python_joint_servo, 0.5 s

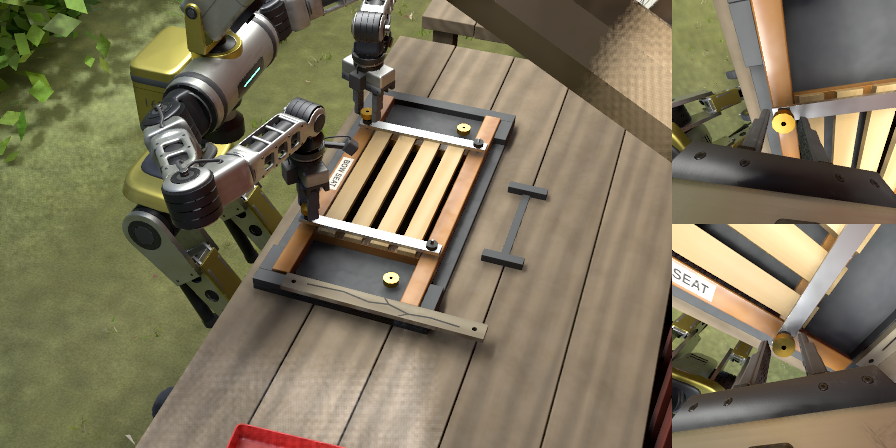R joints 113 55 -100 134 -74 87 -146, 303 -176 929, 0 0 -100, 70 -72 0, 39. L joints 104 52 -90 134 104 -92 150, 303 164 929, 0 0 -100, 93 -37 0, 39. Torso joints 322. Base. Camera 874 -1475 2130, -28 70 -66, 93 36 -1
right.servo_j([1.970, 0.958, -1.741, 2.345, -1.297, 1.524, -2.553])
right.gripper.move(0.039)
left.servo_j([1.810, 0.915, -1.571, 2.332, 1.811, -1.606, 2.616])
left.gripper.move(0.039)
torso.move(0.322)
base.move(0.000, 0.000, 0.000)

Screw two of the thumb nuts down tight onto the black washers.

right.servo_j([1.938, 0.960, -1.710, 2.345, -1.306, 1.539, -2.824])
left.servo_j([1.818, 0.916, -1.580, 2.333, 1.812, -1.600, 2.896])
